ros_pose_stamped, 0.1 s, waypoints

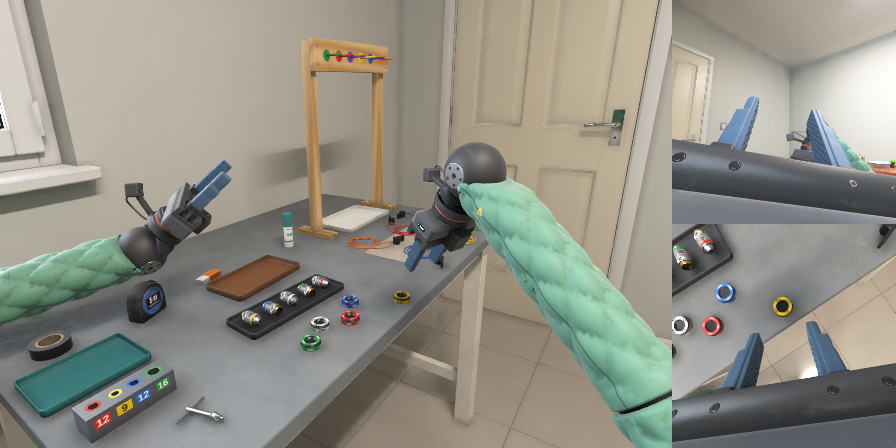R 804 -365 110, 46 24 -86, 52 -85 3, 48. L 811 -14 279, 5 -76 65, -96 -21 -16, 54. Camera 107 -215 408, 95 1 -31, 0 -100 -3
right_pose: {position: {x: 0.8044, y: -0.3654, z: 0.1099}, orientation: {x: -0.926, y: -0.265, z: -0.263, w: 0.056}}
right_gripper: {position: 0.0478}
left_pose: {position: {x: 0.8114, y: -0.0141, z: 0.2788}, orientation: {x: 0.275, y: -0.319, z: 0.726, w: 0.544}}
left_gripper: {position: 0.0536}

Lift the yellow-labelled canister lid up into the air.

right_pose: {position: {x: 0.8327, y: -0.3524, z: 0.0739}, orientation: {x: -0.928, y: -0.263, z: -0.256, w: 0.055}}
left_pose: {position: {x: 0.8352, y: -0.0288, z: 0.2780}, orientation: {x: 0.206, y: -0.334, z: 0.736, w: 0.551}}
